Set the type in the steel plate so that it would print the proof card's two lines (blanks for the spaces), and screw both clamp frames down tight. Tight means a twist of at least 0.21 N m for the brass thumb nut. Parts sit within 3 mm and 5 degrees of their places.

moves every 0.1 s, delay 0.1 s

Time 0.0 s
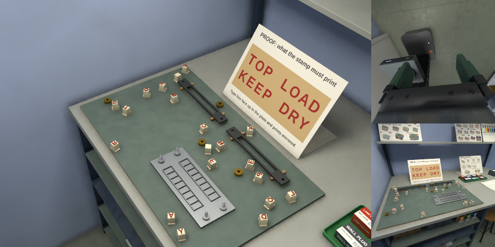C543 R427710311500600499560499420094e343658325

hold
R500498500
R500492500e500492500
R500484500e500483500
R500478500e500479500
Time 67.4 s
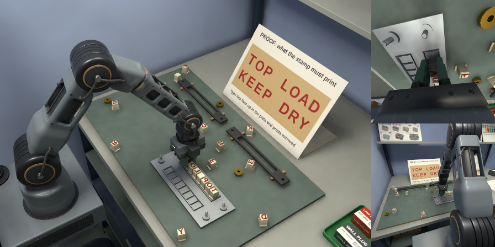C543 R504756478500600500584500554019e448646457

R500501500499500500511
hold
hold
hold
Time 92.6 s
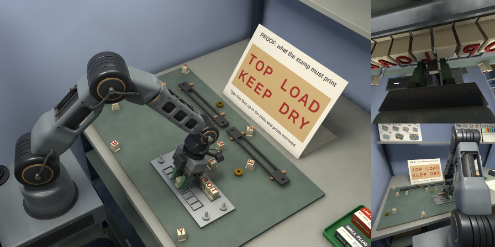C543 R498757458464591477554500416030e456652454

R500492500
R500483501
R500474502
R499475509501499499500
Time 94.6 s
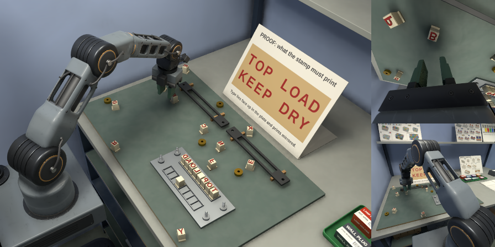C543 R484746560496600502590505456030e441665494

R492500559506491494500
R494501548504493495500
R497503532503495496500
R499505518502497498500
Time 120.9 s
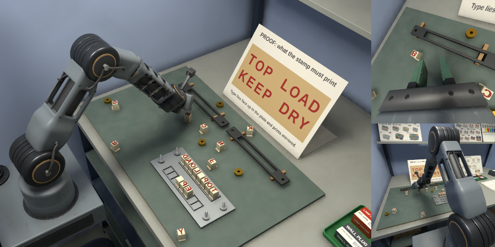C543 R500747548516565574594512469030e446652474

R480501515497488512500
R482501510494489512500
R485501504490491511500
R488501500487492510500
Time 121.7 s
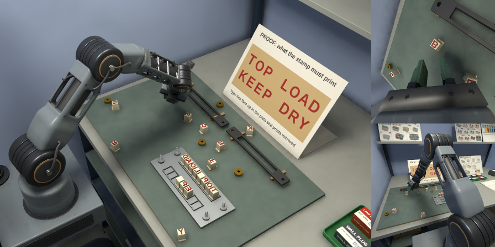C543 R491748549481587546593531480030e447656479

R517502482477505497500
R522503480476507495500
R525502481477509492500
R525502482480510491500
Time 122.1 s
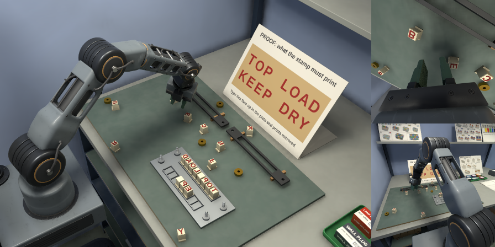C543 R500749541491599515591514462030e449660482

R520502486485508492500
R512502492492504495500
R505501497497502498500
R501500499499501499500
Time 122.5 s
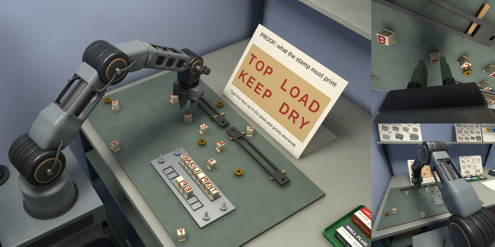C543 R506749537500600501588501453030e450662484

hold
R500500500
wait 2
R500502499
R501506499
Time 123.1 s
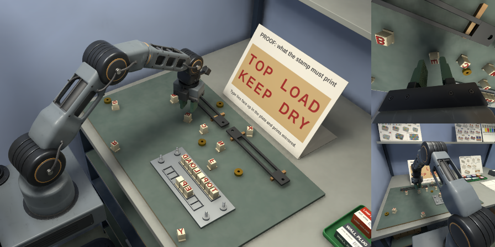C543 R506750537500600500588500453030e450662484

R501511499
R501514500
R500516500
R500515500
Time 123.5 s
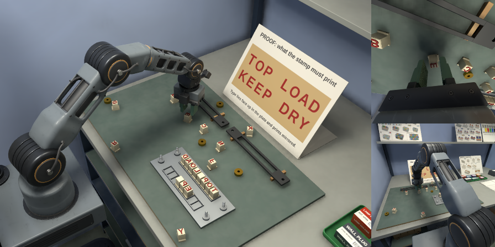C543 R506755537500600500588500453030e451665485

R500511500
R500505500
R500502500
hold
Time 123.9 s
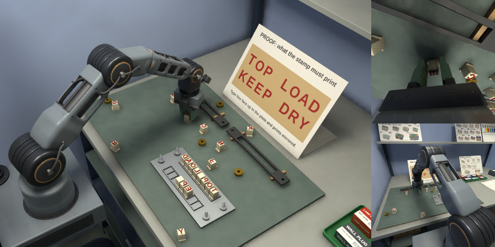C543 R506759537500600500588500453030e452666486

hold
R500500500500500500470
hold
hold
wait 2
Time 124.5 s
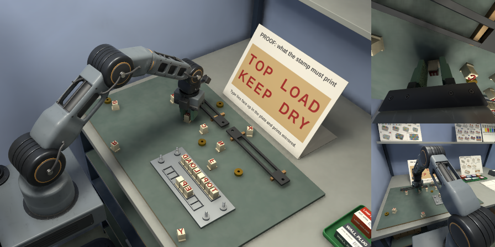C543 R506759537500600500588500453022e452666486

hold
hold
hold
R500494499500501500500
R500487496500503500500
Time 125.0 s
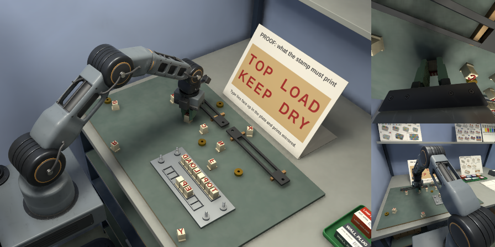C543 R506759537500600500588500453019e452666485

R501475485500509500500
R501468472499517500500
R502475455499528500500
R502488441500537501500
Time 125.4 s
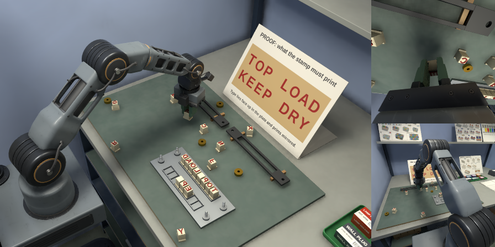C543 R506748528501600500577499436019e448655477

R503495434500541501500
R503498433499542500500
R503500433499543500500
R503501432500543500500
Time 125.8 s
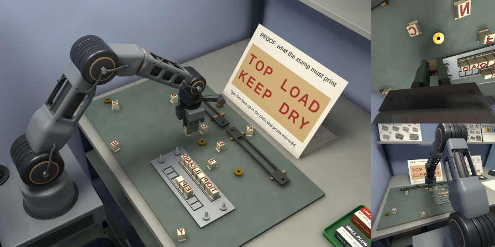C543 R507746499500600500525500403019e446646462

R503501432500542500500
R503500432499543500500
R503500432499543500500
R503501434500542500500
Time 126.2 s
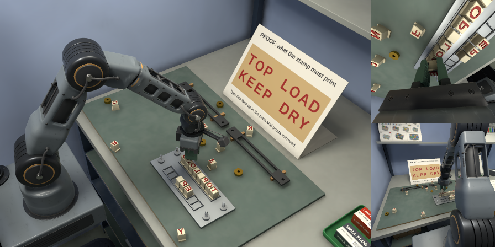C543 R508746468501600500460500408019e443641450

R503500440500538500500
R503500450499531501500
R503500467499521500500
R502500483499511500500
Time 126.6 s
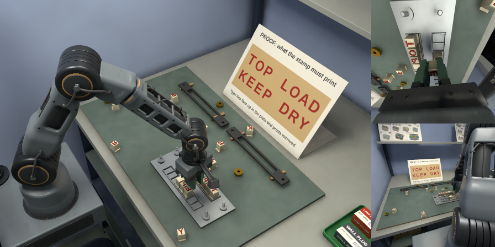C543 R509746444500600500419500441019e443641441

R501500494
hold
hold
hold
